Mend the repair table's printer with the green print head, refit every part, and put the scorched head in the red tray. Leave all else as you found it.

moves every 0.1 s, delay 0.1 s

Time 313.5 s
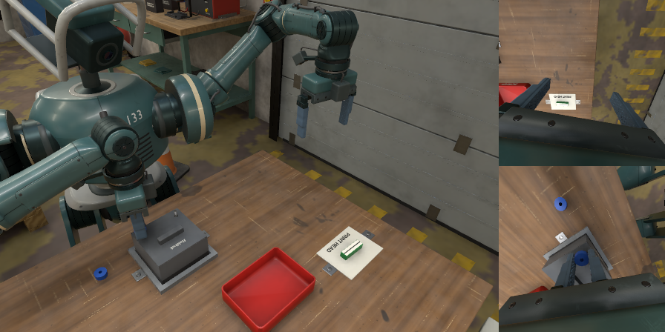C536 R446631371500600500463501593023e386595327 L542600419500600500588500548110e517558489

R500480500500500500490e498479503
R500476500e499479504
R500478500e499485503
R500486500
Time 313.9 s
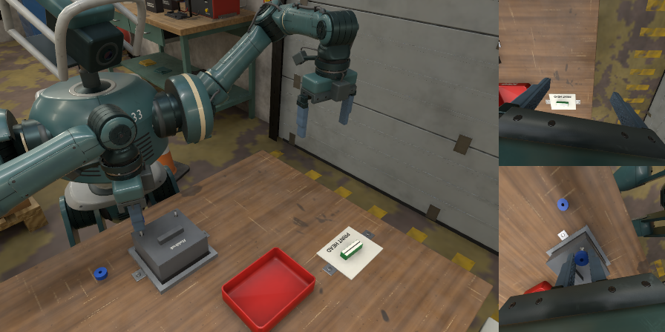C536 R446624371500600499463501593023e386589328 L542600419500600500587500548110e517558489

hold
hold
hold
R495503482500507500500
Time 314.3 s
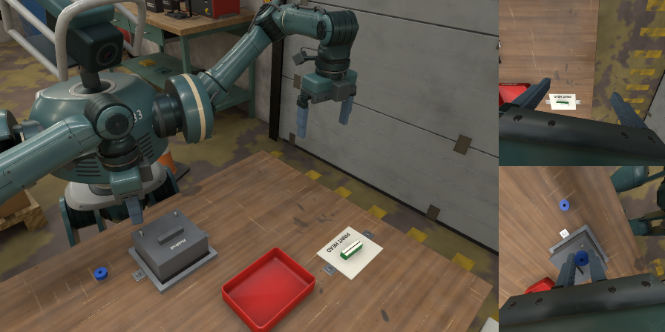C536 R446621371500600499463501593023e386587329 L542600419500600500588500548110e517558489

R490505464500513500500
R487506456500517500500e465497493
R488506458500517500500e467493496
R489509463500516500500
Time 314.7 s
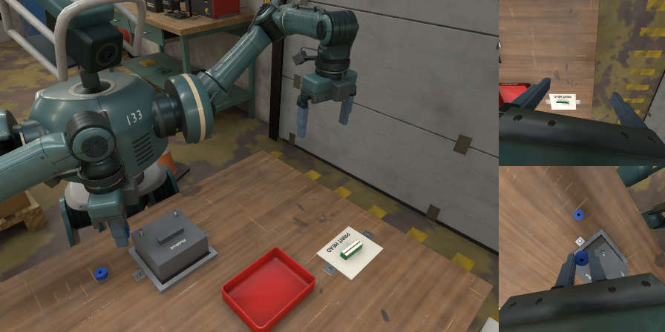C536 R441623355500600500484500599023e373587326 L542600419500600500588500548110e517558489

R491517469500514500500
R493529477499509501500
R495539485
R498544493
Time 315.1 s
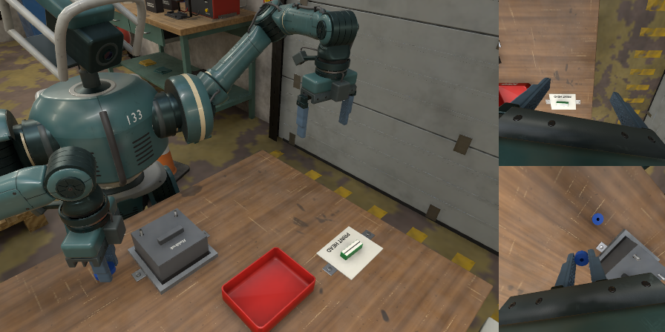C536 R438632345499600500497500600023e368591325 L542600419500600500588500548110e517558489

R499543498
R500532501
R500519501
R500508500
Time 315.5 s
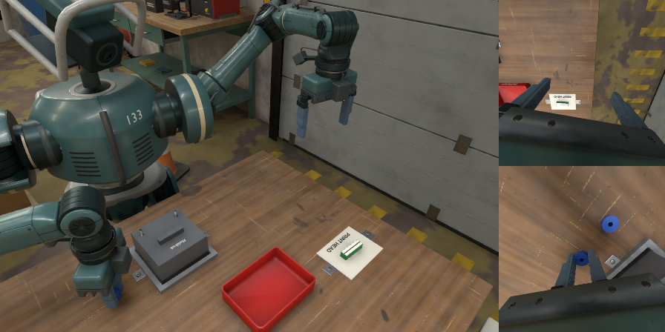C536 R438647344499600499497501600023e366600323 L542600418500600500588500548110e517558489

R500503500
R500500500
hold
hold
R500502500
R500504500
R500500500
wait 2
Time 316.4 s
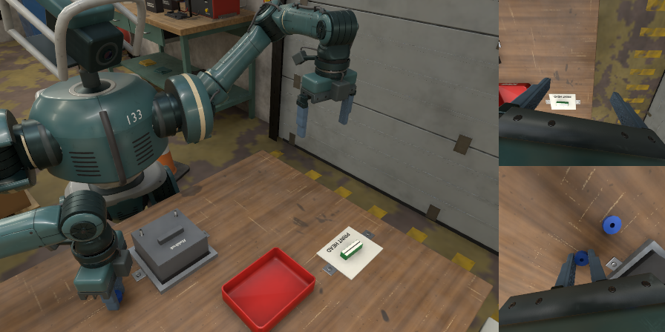C536 R438649344500600499497501600023e365601323 L542600419500600500587500548110e517558489

hold
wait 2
R500500500500500500517
hold
hold
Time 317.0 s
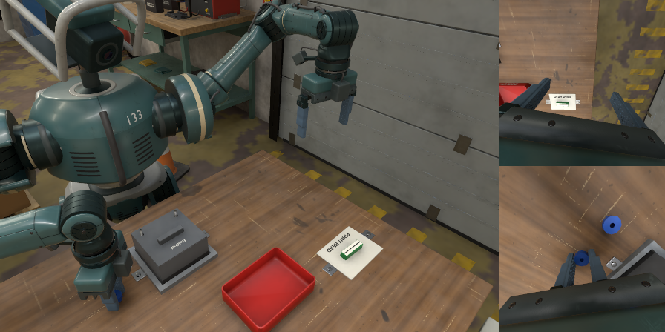C536 R438649344500600499497501600033e366601323 L542600419500600500587500548110e517558489

hold
hold
hold
R500479500500515500500
R501457500500531500500
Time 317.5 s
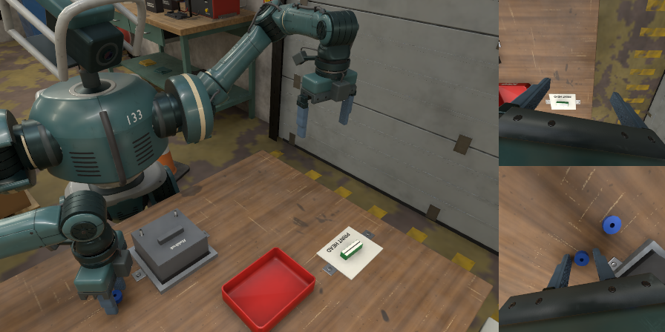C536 R438646344499600499505501600040e366599323 L542600418500600500587500548110e517558489

R503447502500539500500
R505451505500541500500
R510464510500546500500e512472506
R515478516500552500500e516475507
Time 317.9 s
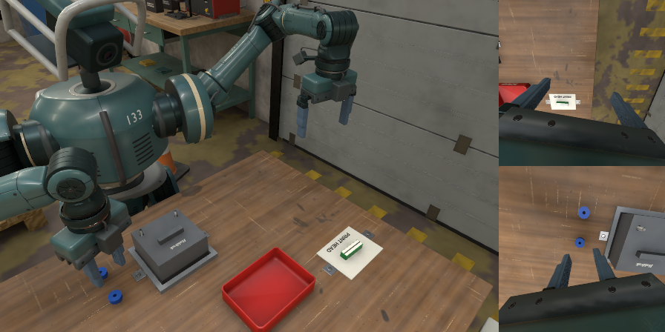C536 R440626346499600500561501579040e369588325 L542600419500600500588500548110e517558489

R520491522500555500500e522480508
R523497525500556500500e524485508
R524499526500556499500e525484510
R524500526500557499500e525483512
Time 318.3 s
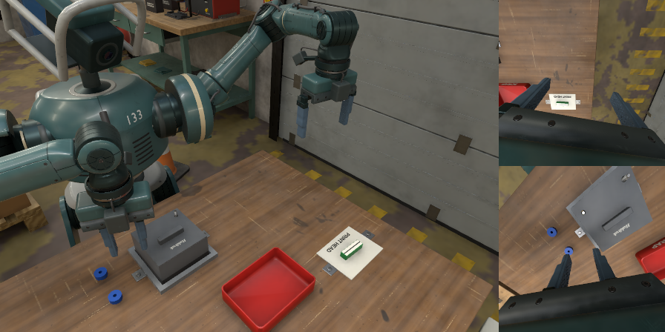C536 R449624356499600500599501511040e379580329 L542600419500600500587500548110e517558489

R524500526500557500500e525482514
R524500526500555500500
R520503522500547499500
R515507517500536499500
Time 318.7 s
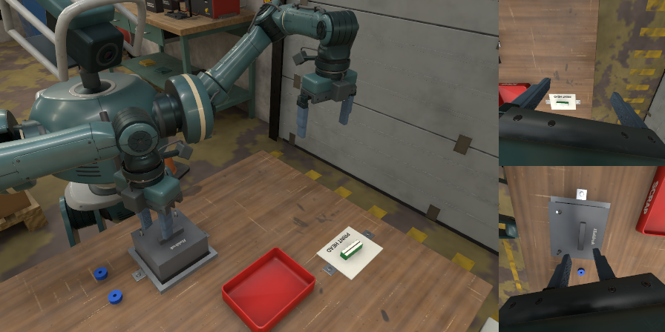C536 R459624367499600500579500439040e390573335 L542600419500600500587500548110e517558489

R508505509500521499500
R503502503
hold
hold
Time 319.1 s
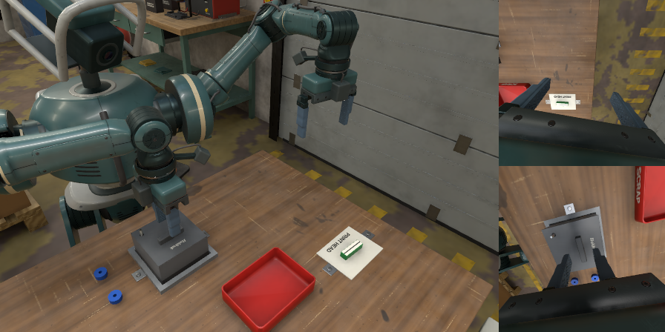C536 R461626369500600500566500425040e392572336 L542600419500600500587500548110e517558489

R501508500501499500496
R501515501501498501488
R501518501
R500515500
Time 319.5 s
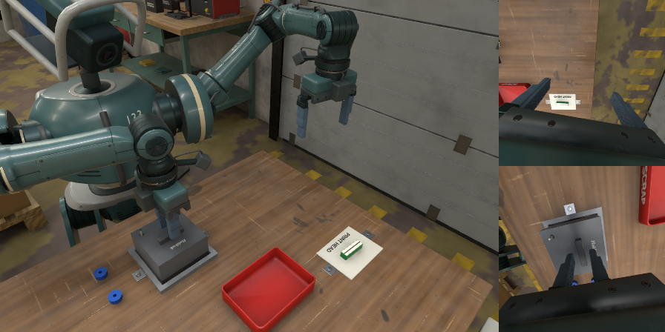C536 R461631369499600501568501426028e393575336 L542600418500600500588500548110e517558489

R499509500
hold
hold
R500500500500500500472
hold
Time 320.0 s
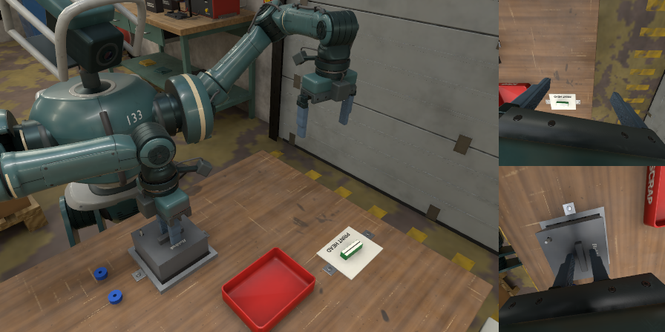C536 R461633369499600501568501426027e393576335 L542600419500600500587500548110e517558489

hold
hold
hold
hold
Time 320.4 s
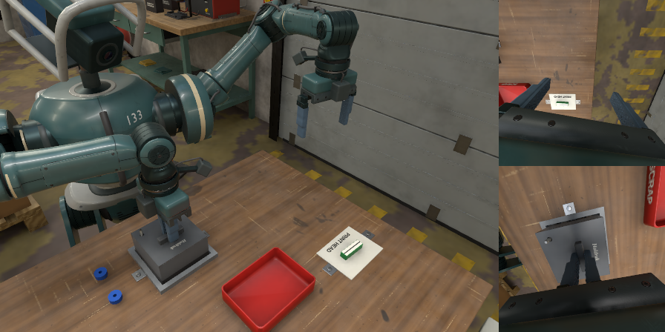C536 R461633369499600501568501426011e393576335 L542600419500600500587500548110e517558489

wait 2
R500489500
R500476500
R500461500
R498454497
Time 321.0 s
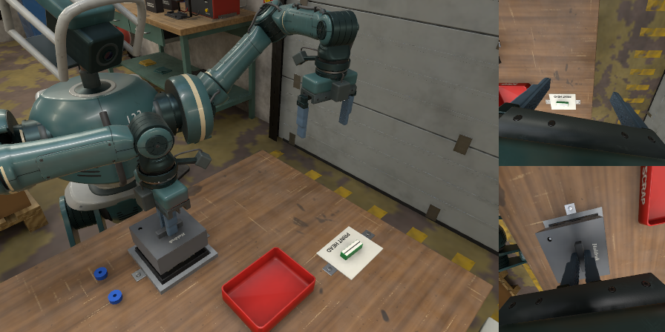C536 R461627369499600501568501426011e393574336 L542600419500600500588500548110e517558489

R486461487e482483501
R473475476e468491493
R464489468e459500487
R460497464500500500500
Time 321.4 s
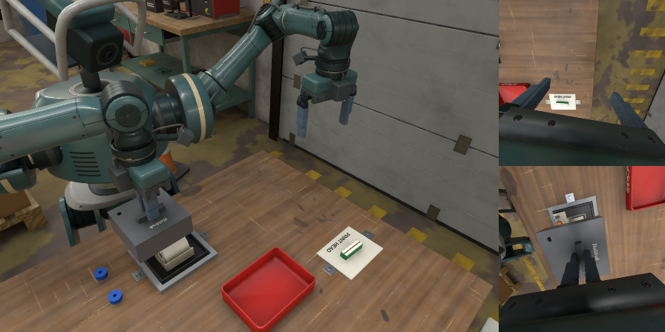C536 R454612362500600501568501426011e385568336 L542600419500600500587500548110e517558489

R459501463
R459502463
R459501464
R459501464
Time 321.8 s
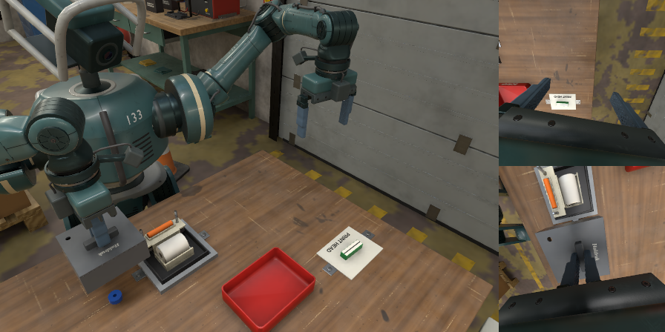C536 R434613345500600501568500427011e361574330 L542600419500600500587500548110e517558489

R459503464e458513499
R461507465e460512502
R467519471
R475534478
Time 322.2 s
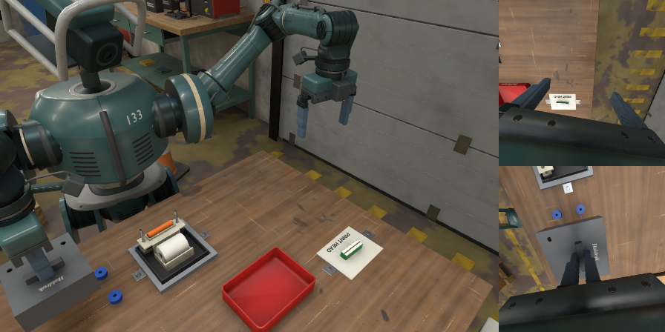C536 R420615332500600501568500426011e348578330 L542600419500600500588500548110e517558489

R486546488
R495549496
R500539500
R501524500
